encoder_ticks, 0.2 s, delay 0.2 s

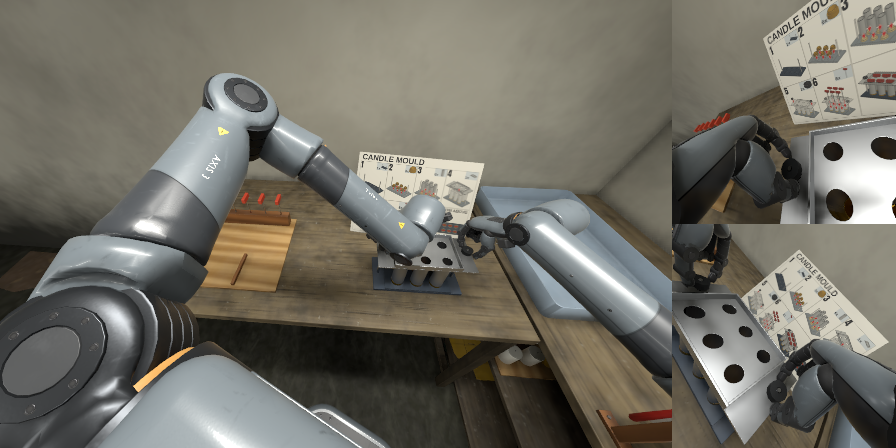R joints 49 47 -47 94 63 -60 4, 654 -118 155, -1 -2 -100, 72 69 -2, 17, tips 16 23 123, 25 68 124, 6 44 68, -13 40 61. L joints 101 45 -112 113 71 -83 146, 556 108 156, 0 -1 -100, -57 -82 1, 18, tips 16 -22 123, 26 -69 125, 6 -43 71, -13 -40 63. Torso joints 630. Base. Head 27 45. Camera 123 37 648, 63 32 -70, 46 -89 0
2601,2579,1515,3116,2770,1360,2094,17,16,23,123,25,68,124,6,44,68,-13,40,61,3199,2563,775,3336,2856,1108,3711,18,16,-22,123,26,-69,125,6,-43,71,-13,-40,63,630,0,0,2048,2356,2556

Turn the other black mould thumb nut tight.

2632,2568,1531,3047,2932,1343,1844,16,16,23,123,25,67,124,6,44,68,-13,40,61,3187,2511,812,3263,2964,1029,3814,18,17,-23,123,25,-70,125,6,-43,74,-13,-41,66,630,0,0,2048,2356,2556
